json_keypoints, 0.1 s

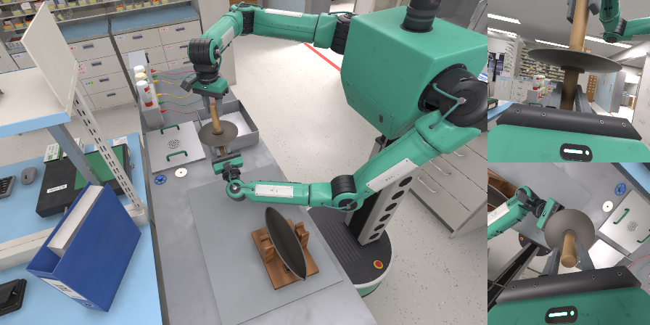R 614 -199 400, -1 1 -100, 68 -73 -2, 36. L 612 -204 255, 0 -92 38, -100 0 1, 25. Base. Camera 751 574 942, -20 -67 -72, -94 34 -6
{"right": {"points": [615.7, -200.0, 520.2, 595.0, -178.1, 400.7, 632.9, -219.0, 399.7]}, "left": {"points": [612.2, -93.5, 209.3, 590.0, -204.3, 255.5, 634.7, -204.4, 255.1]}, "base": [0.0, 0.0, 0.000]}

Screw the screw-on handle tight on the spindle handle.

{"right": {"points": [615.3, -199.1, 521.0, 606.6, -191.4, 401.1, 620.2, -206.0, 400.9]}, "left": {"points": [611.6, -94.2, 211.6, 601.6, -204.8, 258.2, 621.7, -204.8, 258.0]}, "base": [0.1, -0.1, 0.000]}
